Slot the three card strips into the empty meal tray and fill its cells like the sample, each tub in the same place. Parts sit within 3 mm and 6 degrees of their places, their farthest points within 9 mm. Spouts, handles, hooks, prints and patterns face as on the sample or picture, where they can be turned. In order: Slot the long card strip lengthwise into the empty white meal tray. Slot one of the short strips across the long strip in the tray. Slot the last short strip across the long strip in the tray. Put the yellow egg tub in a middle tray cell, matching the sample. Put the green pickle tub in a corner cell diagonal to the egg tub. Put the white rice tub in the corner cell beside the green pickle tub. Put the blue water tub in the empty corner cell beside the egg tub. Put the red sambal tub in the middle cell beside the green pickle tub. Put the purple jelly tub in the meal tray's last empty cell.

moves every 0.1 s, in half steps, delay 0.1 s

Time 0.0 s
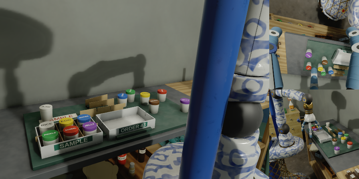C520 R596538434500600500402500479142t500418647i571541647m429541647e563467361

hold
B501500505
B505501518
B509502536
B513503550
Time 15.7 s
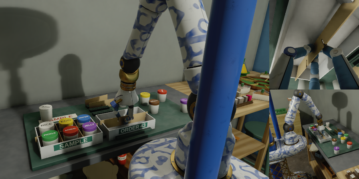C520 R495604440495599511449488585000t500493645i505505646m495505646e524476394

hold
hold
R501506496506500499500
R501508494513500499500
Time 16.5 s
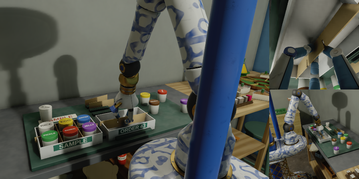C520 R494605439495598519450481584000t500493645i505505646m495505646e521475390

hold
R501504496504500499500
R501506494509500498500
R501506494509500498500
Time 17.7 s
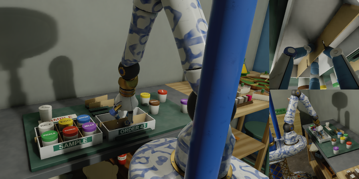C520 R494605438496597525449477583000t500494645i505505646m495505646e518475387

hold
hold
R500504502i472481473
R499502504t500516490i480486482m521485482
R499502506496500499500t500500498i497496495m503496495
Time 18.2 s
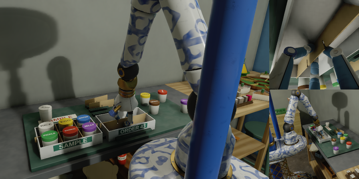C520 R494606438497597526449477583000t500493645i505505646m495505646e517476386

R498502508490500500500t500489501i510503500m490503500
R498500508484500498500t500488501i511504501m489505501
R498498508476500496500t500488502
R499496506472500497500t500494502i506503502
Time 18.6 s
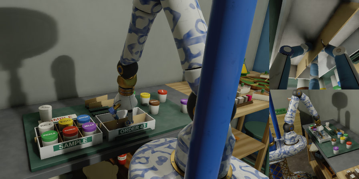C520 R494606439498598518449483584011t500485646i511506645m489507645e519476390

R499494506472500497500t500499501
R499496504482500500500m499500500
R500498502t500502499
hold
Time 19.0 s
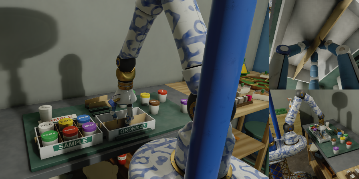C520 R494605440500600500449500586022t500480647i516509647m484510647e521478398

hold
R500478500t500497500i502502500m497502500
R500454500t500492500i507504500m492504500
R500440502t500489500i509505500m490505500
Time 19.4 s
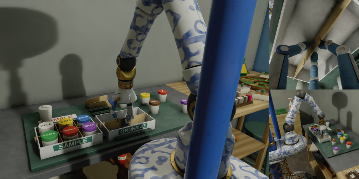C520 R494603440500600500449500586022t500481646i517509647m484510646e522477397

R495436511500500502500t500492500
R484454531497500505500i505503500
R473476553493498511500
R461492575490498514500
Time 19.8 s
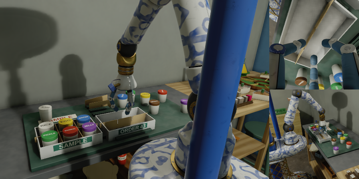C520 R492591443498600499449500586042t500470646i525514647m474514646e527474393

R456498586489498518500
R453502592489498520500
R453502593489498520500
R453502593491498520500
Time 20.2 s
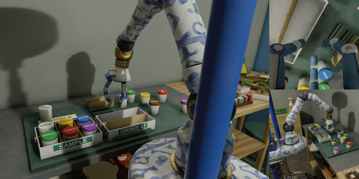C520 R482589461486599490448501585044t500470646i526515647m474515646e524483408

R455502590491498520500
R460502579491498518500
R468502564492498515500
R477502542496500509500
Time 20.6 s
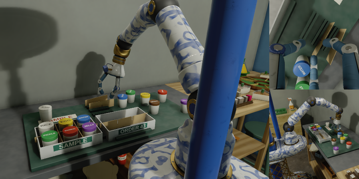C520 R472589480473595482446501584044t500470646i526515647m474515646e522497424

R487502521499500506500
R496500509501500504500
hold
hold
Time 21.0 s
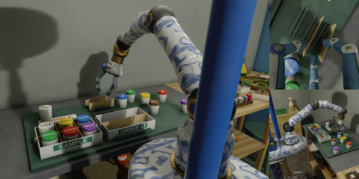C520 R469590486469593479445500584044t500470646i526515647m474515646e521504430

hold
R499504498
R497512495
R497518495499500498500
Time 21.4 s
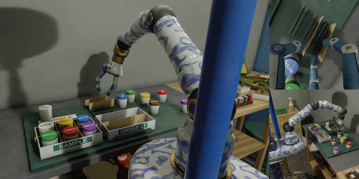C520 R469590486468593480445500584044t500470646i526515647m474515646e521504430

R499522496
R500526498
R500528498
R500528498
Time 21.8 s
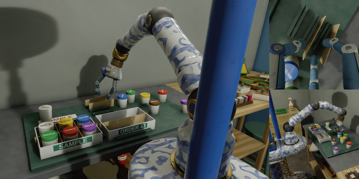C520 R468595485469593479445501584044t500470646i526515647m474515646e521506431

R500526500
R500518500
R500512500
R500506500
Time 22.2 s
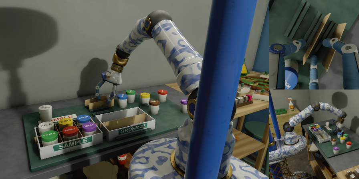C520 R468601485469593479445501584044t500470646i526515647m474515646e520508432

R500502500
hold
R500500500
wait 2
R500498500t500505500i495497500m504498500
hold
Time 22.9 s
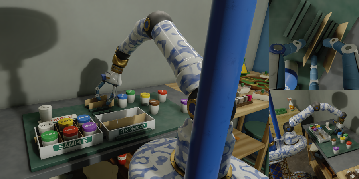C520 R468602485469593479445501584044t500470646i526515647m474515646e520509432

Rm504498500
R500500500t500505500i495497500m504498500
Ri495497500m504498500
Rt500505500i495497500m504498500
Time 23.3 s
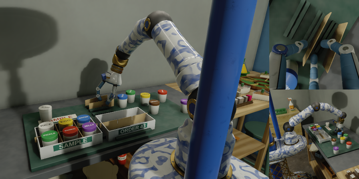C520 R468601485469593479445501584034t500476646i521512647m478512646e520509432

Rt500505500i495497500m504498500
Rt500505500i495497500m504498500
Rt500505500i495497500m504498500
Rt500505500i495497500m504498500
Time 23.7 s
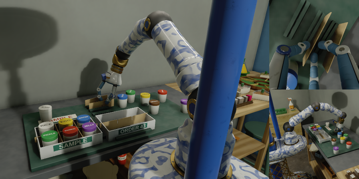C520 R468601485469593479445501584022t500482646i515509647m482510647e520509432

Rt500505500i495497500m504498500
Rt500505500i495497500m504498500
Rt500505500i495497499m504497500
Rt500505500i495497499m504497500
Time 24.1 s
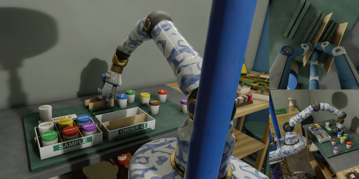C520 R468601485469593479445501584010t500488646i510506647m487508647e520509432

Rt500501500m505497500
Rt500499500i499500500m505497500
Rm506497499
Rm506496499
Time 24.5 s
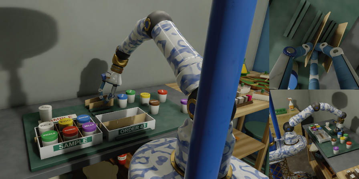C520 R468601485469593479445501584005t500489647i507505647m490506647e520509432

Rt500508497i492495495m508495495
Rt500518490i479488485m519489485
Rt500526483i469482473m528483473
Rt500526482i468481471m530482472
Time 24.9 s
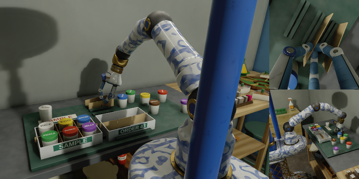C520 R468601485469593479445501584000t500490647i506504646m494504646e520509432

R500496500
R500480500i470482472
R500458500
R500438498500498500500
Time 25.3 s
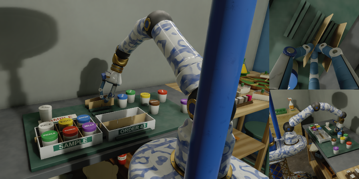C520 R468600485469593479445501584000t500492646i505503646m495503645e520508432

R501426496500496500500
R506440483500484500500
R512460466500466498500
R521480439502442499500
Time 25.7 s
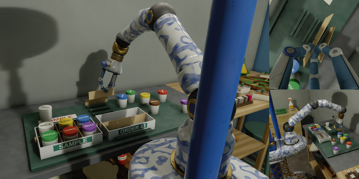C520 R469586483471593478441500581000t500492646i505503646m495503645e522502428

R527496416502422499500
R529502404502410499500
R532508401502406499500
R532512401502406499500
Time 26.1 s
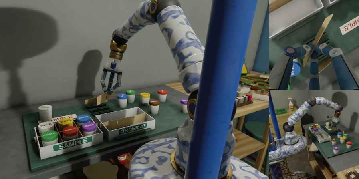C520 R475584466486594468407499538000t500492646i505503646m495503645e523494422

R532514403502408499500
R527514414502420499500
R521514429502434499500
R515510454500456500500
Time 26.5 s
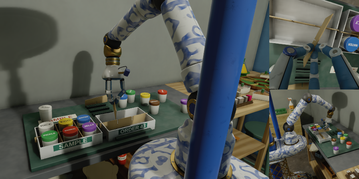C520 R482587446508595469404499472000t500492646i505503646m495503645e524486413

R508504475500476500500
R505502489
hold
hold
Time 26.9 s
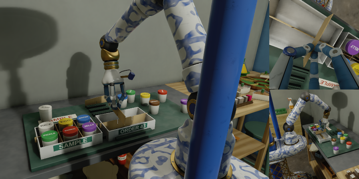C520 R485588439515595472413500451000t500492646i505503646m495503645e525484410

hold
R498504501499494498500
R497508503497490497500
R498510501499494498500
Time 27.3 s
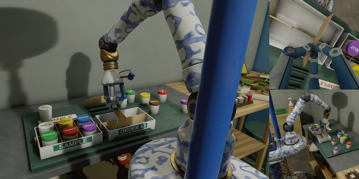C520 R485589439517594472414500449000t500492646i505503646m495503645e524484410

R500510500
R502508499e492502498
R503508497
R501508496
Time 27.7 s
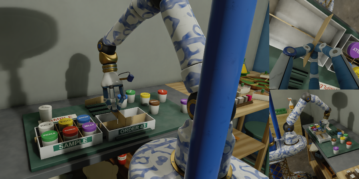C520 R485591439518594472415501448000t500492646i505503646m495503645e522485411

R500508500
R500508502496500499500
R500508502495500497500
hold
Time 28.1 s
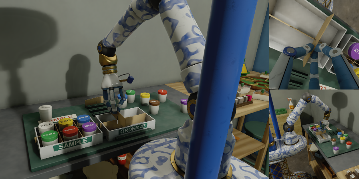C520 R485593439519594470415500448000t500492646i505504646m495503645e522486412

hold
hold
R500506502504498501500
R500512502506496501500
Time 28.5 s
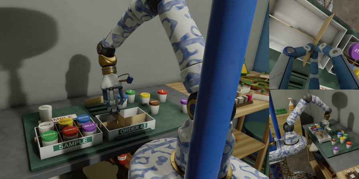C520 R485593439519593470415501447000t500492646i505504646m495503646e521487413

R501514502506498501500
R502514500505500503500
R502514500
R500516500
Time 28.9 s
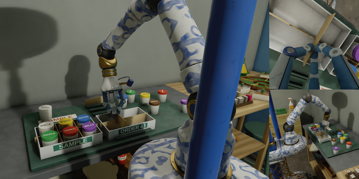C520 R485596439518595474416501446000t500492646i505504646m495503646e521487412

R500512500
hold
hold
R501508502
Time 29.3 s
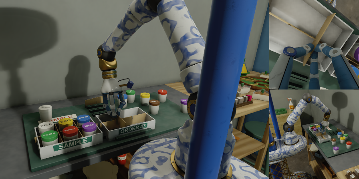C520 R485597439518595474416501446000t500492646i505504646m495503646e520488413

R501514502498500501500
R500516502
R500516502
R500514500
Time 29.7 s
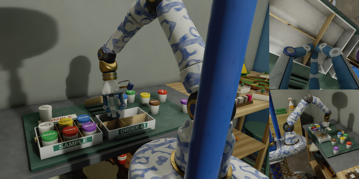C520 R485599439518594472416500446000t500492646i505504646m495503645e520489414

R500514502
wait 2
R500502502t500519488i476485480m523486481
R500500502t500507497i491495495m509495495
Rt500499500i501500500m499500500
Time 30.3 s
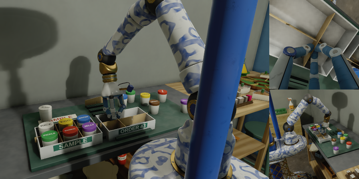C520 R485601439518594472416500446000t500491646i505504646m495504646e520490415

Rt500499500i501501500m499501500
R499500504t500498499i501500499m499500499
R499500504t500498499i501500499m498500499
R497500505t500495500i506503500m495502500
R494496507t500492500i509504500m491504500
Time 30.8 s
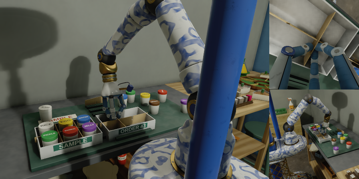C520 R484601440518595473416500446004t500489646i508506646m493505646e520490415

R494490507t500494501m491504501
R495484505
R497478505i502501501m494503502
R497476503m495502501
